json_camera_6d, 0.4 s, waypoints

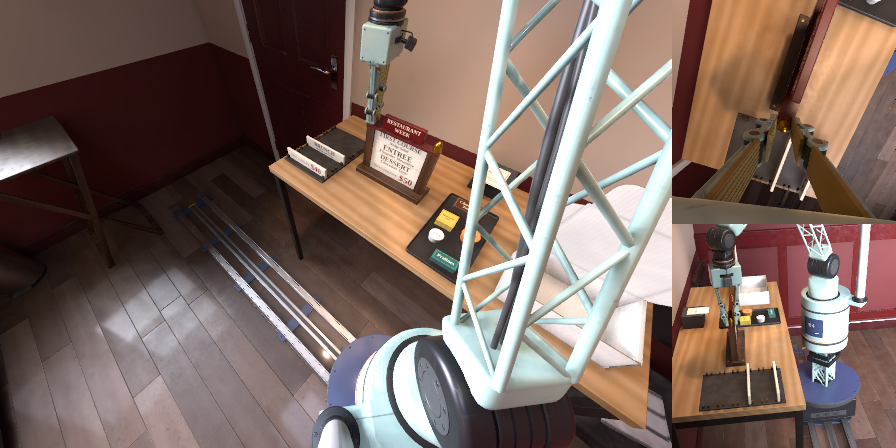R 128 -374 763, 0 59 81, -51 69 -51, 25. Base. Camera 1475, 0 -59 -81
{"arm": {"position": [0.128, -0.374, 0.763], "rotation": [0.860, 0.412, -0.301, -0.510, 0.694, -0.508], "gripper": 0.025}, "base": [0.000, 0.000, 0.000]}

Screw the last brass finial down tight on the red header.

{"arm": {"position": [0.128, -0.374, 0.764], "rotation": [0.687, 0.586, -0.429, -0.726, 0.555, -0.406], "gripper": 0.019}, "base": [0.000, 0.000, 0.000]}
